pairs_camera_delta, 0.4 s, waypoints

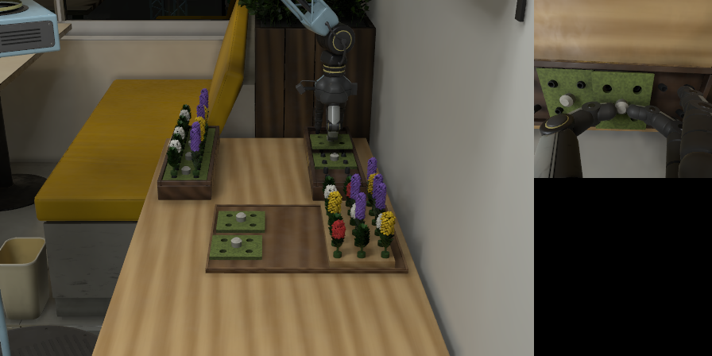R 180 -119 2056, -1 92 40, 0 -40 92, 15, tips 0 -22 159, 30 98 175, 0 17 161, -30 94 176. Base. Camera 780, 0 -92 -39

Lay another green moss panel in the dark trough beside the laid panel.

position x=+0 y=+9 z=+3 rotation rx=-0.3 ry=+0.0 rz=-0.1 grip=-14 thumb thumb_x=+0 thumb_y=+6 thumb_z=-3 index index_x=+0 index_y=+1 index_z=+0 middle middle_x=+0 middle_y=-9 middle_z=-5 ring ring_x=+0 ring_y=+0 ring_z=+0 | base forward=+0 left=+0 turn_left=+0.0
